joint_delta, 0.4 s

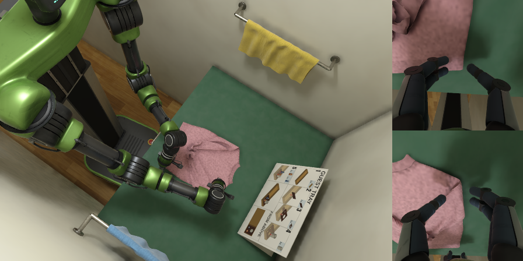R joints -4 33 56 40 -86 93, 656 -107 854, 0 0 -100, 0 -100 0, 44, tips 0 -31 145, 12 30 146, -12 30 146. L joints -35 2 99 36 -83 117, 393 -77 851, 0 0 -100, -18 -98 0, 34, tips 0 26 145, 12 -25 147, -12 -25 147. Torso joints 678. Base. Camera 537 -327 2170, -6 34 -94, 91 40 9

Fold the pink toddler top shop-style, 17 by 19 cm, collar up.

R498500466516525480499t500500500i500500500m500500500 L484500478476516504501t500500500i500501500m500500500
